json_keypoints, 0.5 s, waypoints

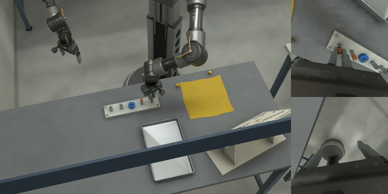R 504 -275 172, 0 0 -100, 0 -100 0, 110. L 452 234 74, 0 0 -100, 87 -50 0, 15. Base. Camera 1358 783 1690, -46 -30 -84, -51 86 -3
{"right": {"points": [503.8, -274.8, 292.2, 503.9, -209.7, 172.3, 503.9, -339.7, 172.1]}, "left": {"points": [452.1, 234.0, 194.1, 466.9, 225.4, 74.0, 437.0, 242.7, 74.1]}, "base": [0.0, 0.0, 0.000]}

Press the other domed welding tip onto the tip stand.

{"right": {"points": [503.6, -274.4, 292.4, 503.8, -209.4, 172.4, 503.7, -339.4, 172.4]}, "left": {"points": [451.2, 234.2, 179.0, 459.8, 229.2, 59.0, 442.2, 239.4, 59.0]}, "base": [0.2, 0.0, 0.000]}
